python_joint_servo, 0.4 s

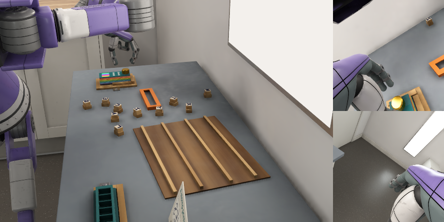R joints 154 26 -78 132 -86 100 -74, 355 -9 281, 0 0 -100, 100 0 0, 96, tips 15 -12 123, 21 106 124, 4 106 125, -13 107 122. L joints 116 101 99 112 -56 -102 -114, -267 463 87, 0 0 -100, 13 -99 0, 44, tips 14 -18 125, 24 -76 126, 6 -77 125, -10 -41 60. Torso joints 356. Base. Camera 1095 374 532, -89 16 -43, 19 98 -3
right.servo_j([2.696, 0.455, -1.359, 2.300, -1.498, 1.749, -1.296])
right.gripper.move(0.096)
right.move_thumb(0.015, -0.012, 0.123)
right.move_index(0.021, 0.106, 0.124)
right.move_middle(0.004, 0.106, 0.125)
right.move_ring(-0.013, 0.107, 0.122)
left.servo_j([2.033, 1.771, 1.727, 1.959, -0.973, -1.776, -1.985])
left.gripper.move(0.044)
left.move_thumb(0.014, -0.018, 0.125)
left.move_index(0.024, -0.076, 0.126)
left.move_middle(0.006, -0.077, 0.125)
left.move_ring(-0.010, -0.041, 0.060)
torso.move(0.356)
base.move(0.000, 0.000, 0.000)

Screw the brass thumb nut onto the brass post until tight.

left.servo_j([1.995, 1.675, 1.702, 2.130, -0.946, -1.703, -1.774])
left.gripper.move(0.059)
left.move_thumb(0.015, -0.009, 0.125)
left.move_index(0.024, -0.084, 0.125)
left.move_middle(0.006, -0.085, 0.125)
left.move_ring(-0.010, -0.041, 0.065)
